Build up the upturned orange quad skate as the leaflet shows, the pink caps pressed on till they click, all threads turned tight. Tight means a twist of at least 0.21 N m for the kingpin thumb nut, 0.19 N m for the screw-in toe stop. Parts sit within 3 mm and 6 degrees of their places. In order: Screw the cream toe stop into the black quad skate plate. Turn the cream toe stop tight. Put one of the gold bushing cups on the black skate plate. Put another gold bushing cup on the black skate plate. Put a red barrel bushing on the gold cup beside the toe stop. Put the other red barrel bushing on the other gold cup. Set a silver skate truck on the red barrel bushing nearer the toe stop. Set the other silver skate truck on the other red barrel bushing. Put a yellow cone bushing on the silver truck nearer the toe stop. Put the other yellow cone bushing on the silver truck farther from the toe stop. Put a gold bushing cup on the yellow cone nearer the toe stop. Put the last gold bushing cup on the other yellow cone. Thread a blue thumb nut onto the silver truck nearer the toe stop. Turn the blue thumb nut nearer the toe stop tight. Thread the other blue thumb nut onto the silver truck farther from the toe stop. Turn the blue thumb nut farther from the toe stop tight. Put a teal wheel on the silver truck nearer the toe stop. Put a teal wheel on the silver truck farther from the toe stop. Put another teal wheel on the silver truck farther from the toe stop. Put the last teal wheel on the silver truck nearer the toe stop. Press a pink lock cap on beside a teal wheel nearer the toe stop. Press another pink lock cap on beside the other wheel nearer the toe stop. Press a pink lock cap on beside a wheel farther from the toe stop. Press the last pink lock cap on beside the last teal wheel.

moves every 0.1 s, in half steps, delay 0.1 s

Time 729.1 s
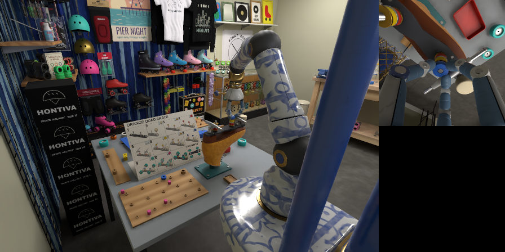C523 R559591496500600501574499567021t500479646i515507646m490515644e559505418

R500504494498616500500t501512495i486498494
R500504494498616500500
R498504494498614500500t501514494i487498494m499479496
R496504492498614500500t501512495i488500495
R494504490498616500500t501513494
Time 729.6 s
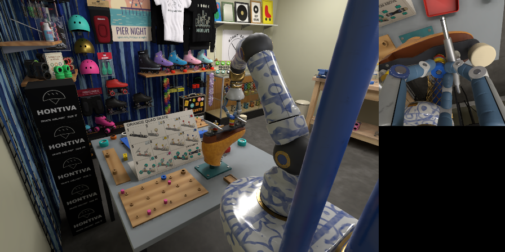C523 R560591496500600500594500467016t500480646i511506644m496515643e553507418

R492504492500614500500t501513494m493481499
R490506494500614500500t501513494m490483501
R488508494498614502500t501513493i491501496
R486508494498606502500t500510496i490496495m496489500
R482506495500566500500
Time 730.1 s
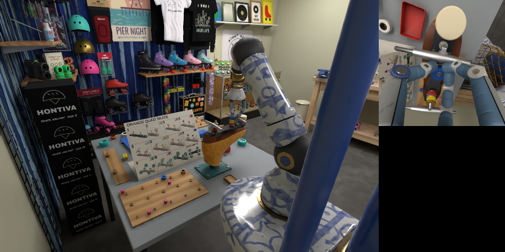C523 R561592496500600500517500401011t500484644i511503643m505512638e547509418

R486506496500526500500i488499496m489488503
Ri485501495m486490506
R490508498i484502494m489496506
Rt500507497i490498495m494500504
Rt500502499i496500499m498500502
R490510496t500499500i501500500m499500500
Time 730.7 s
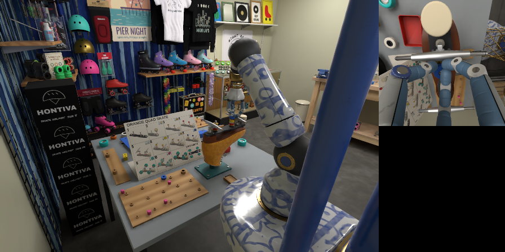C523 R560591496500600501496501400009t500483645i514500644m504505637e544510417

Rt500498500i501501500m498501500
R492504498t500499500i501502501
R494488500t500499500i501503501m496502502
R492468498498492500500t500495500i504506501m490505504
R474446491498464500500t500492500i505511501m483506507
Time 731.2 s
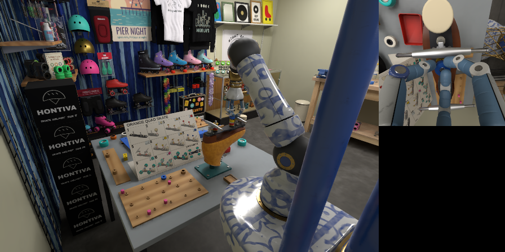C523 R559590496500600500497500400014t500480646i519501645m502507637e544510417

R448438486500434500500t500494500i505510501m481506507
R419454477500412500500i503507501m484504506
R397476467500400500500t500500501m490502504
R387496462500396502500i500502501m494501503
R385510458498396502500m497501501
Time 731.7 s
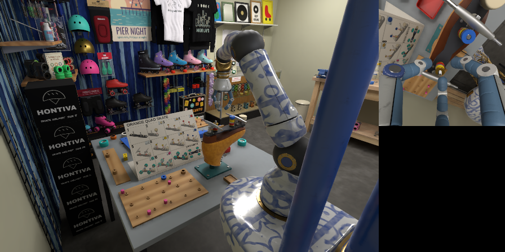C523 R539578490500600501564500423035t500473646i523512646m480513646e544505410

R387520456498398500500
R389528456500398500500m499500500
R392536453500398502500m499500500
R396542453500396502500
R402550453500396502500
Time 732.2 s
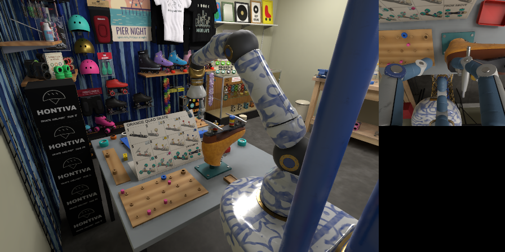C523 R508586479501600500599499510037t500474647i523513647m477513646e539505406

R406556451498396502500
R412566451498398502500
R418574453500400502500
R426586452500400502500
R435598454500400502500
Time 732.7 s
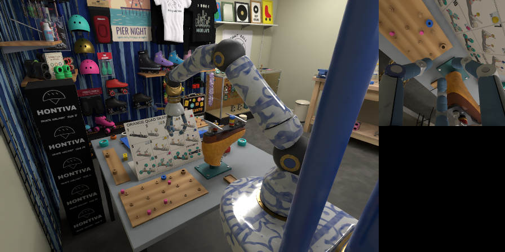C523 R483604467501600500547500588037t500474647i523513647m477513646e530511407

R447610460500408502500
R459616465500418502500
R473620473500432502500
R483616483500446502500
R494594492500464502500
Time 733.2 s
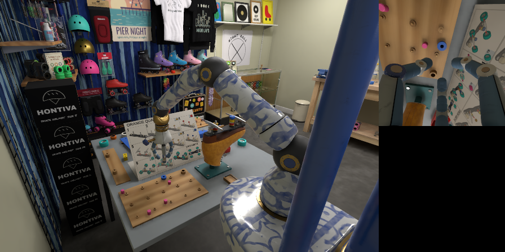C523 R471635458501600500472500596037t500474647i523513647m477513646e521524413

R498566496500480502500
R500534498500492502500
hold
R502500500500500500500
hold
R500502500
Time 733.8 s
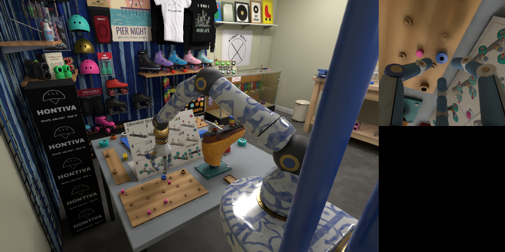C523 R470647457500600500459500591037t500474647i523513647m477513646e518532417

R500520500
R500540500
R500546500
R500540500
R500528500
